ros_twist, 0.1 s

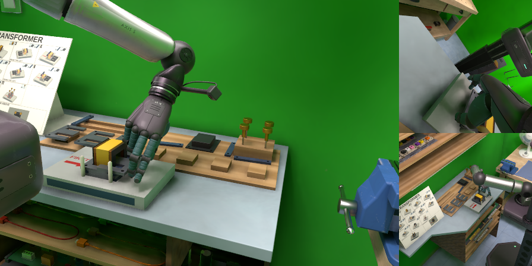R 459 -46 57, -1 24 -97, -99 -16 -3, 82, tips 15 12 124, 23 120 117, 4 98 125, -10 40 66, -21 39 59. Base. Camera -103 -341 361, 89 29 -34, 33 -94 6

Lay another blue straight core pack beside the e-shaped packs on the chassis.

twist: {linear: {x: -0.004, y: 0.026, z: 0.003}, angular: {x: -0.01, y: 0.01, z: -0.09}}
gripper: {position: 0.082}
thumb: {thumb_x: 0.000, thumb_y: 0.000, thumb_z: 0.000}
index: {index_x: 0.000, index_y: 0.000, index_z: 0.000}
middle: {middle_x: 0.000, middle_y: 0.000, middle_z: 0.000}
ring: {ring_x: 0.000, ring_y: 0.000, ring_z: 0.000}
little: {little_x: 0.000, little_y: 0.000, little_z: 0.000}
cmd_vel: {linear: {x: 0.000, y: 0.000}, angular: {z: 0.00}}
